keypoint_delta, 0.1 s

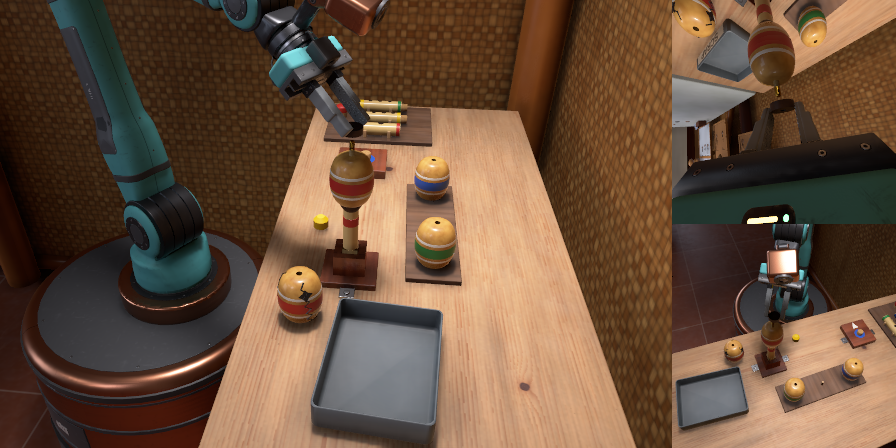R 22 349 765, 60 65 -48, 62 0 78, 31. Camera 616, 0 56 83, 100 0 0

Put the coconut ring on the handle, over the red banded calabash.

R501503497517500522479500474
